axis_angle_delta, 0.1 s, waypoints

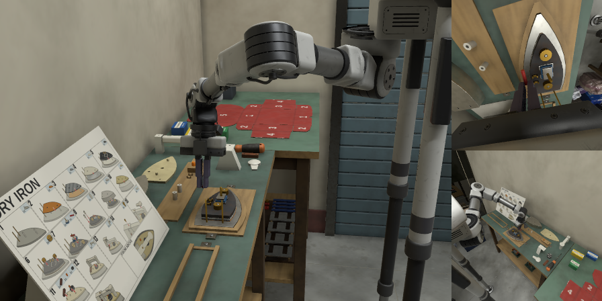R 639 74 878, 0 26 -97, -100 0 0, 5. Base. Camera 361 1179 1399, 18 -92 -36, -98 -18 -3

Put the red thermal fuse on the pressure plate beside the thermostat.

position: -1.6 2.9 -0.3; rotation: -0.49 -0.01 0.87 1.3; gripper: 0.0
base: 0.0 0.0 0.0
